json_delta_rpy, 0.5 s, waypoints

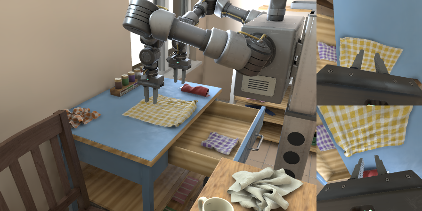R 484 -76 876, 0 0 -100, 100 1 0, 32. L 486 213 875, 0 0 -100, 100 1 0, 32. Base. Camera -115 1179 1385, 46 -78 -43, -87 -50 -1

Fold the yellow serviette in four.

{"right": {"position": {"x": 142.3, "y": -0.4, "z": -58.0}, "rotation": {"roll": -0.3, "pitch": -0.4, "yaw": 0.0}}, "left": {"position": {"x": 156.5, "y": 0.7, "z": -58.8}}, "base": {"forward": -0.1, "left": 0.0, "turn_left": 0.0}}
